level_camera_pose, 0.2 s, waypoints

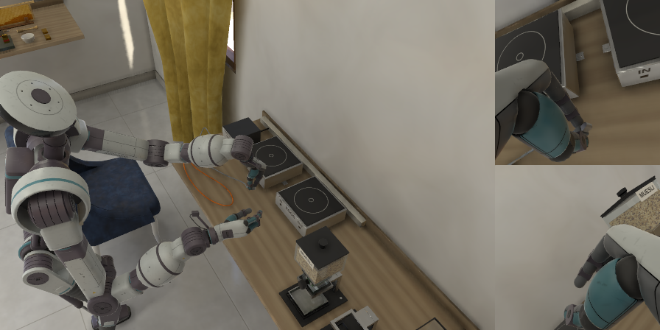R 28 1308 1077, 60 18 78, 78 -35 -52, 16, tips 22 32 153, 23 83 155, 9 54 93. L 30 1461 1365, -19 96 -22, -62 -29 -73, 1, tips 21 -43 153, 24 -72 155, 9 -56 78. Base. Camera 1561, 0 70 72, 100 0 0
R507827519560518578578465448016t500500500i500500500m500500500 L507865591481596478438471427001t500500500i500500500m500500500 B500500500

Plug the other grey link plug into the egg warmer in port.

R504831530563514576577476441016t500499500i500500499m500500499 L508861589485592464445462425000t503490497i501508498
